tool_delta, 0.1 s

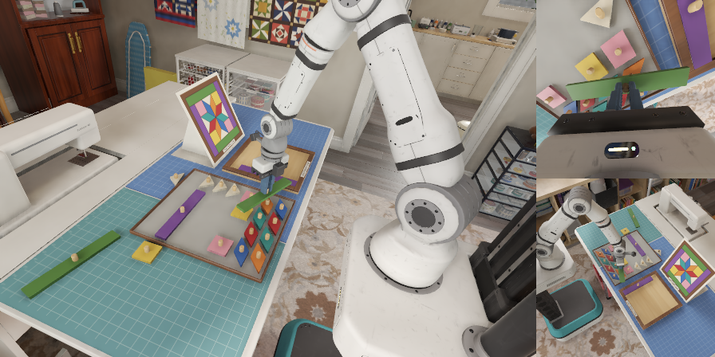R 66 574 721, 0 100 0, 72 0 69, 12. Base. Camera 662, 7 59 80, 99 -12 0

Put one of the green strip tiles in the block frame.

R517553501499500490488 B500500500
